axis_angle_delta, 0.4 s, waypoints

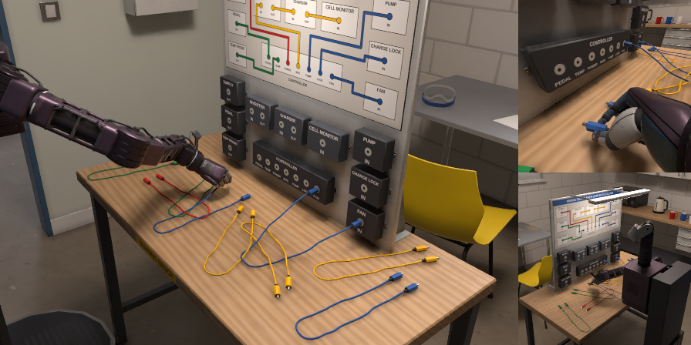R 625 -245 844, 60 23 -77, 30 -95 -5, 3, tips 13 27 104, 14 48 105, 6 37 53, -8 34 48, -18 34 44. Base. Camera -129 -1417 1568, 54 71 -45, 80 -60 0

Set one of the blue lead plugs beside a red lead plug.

position: -5.0 6.3 1.3; rotation: 0.10 0.05 0.99 27.0; gripper: 0.0; thumb: 0.3 2.2 -0.9; index: 0.4 -2.1 -1.0; middle: 0.0 0.0 0.0; ring: 0.0 0.1 -0.1; little: 0.0 0.2 0.0
base: 0.0 0.0 0.0
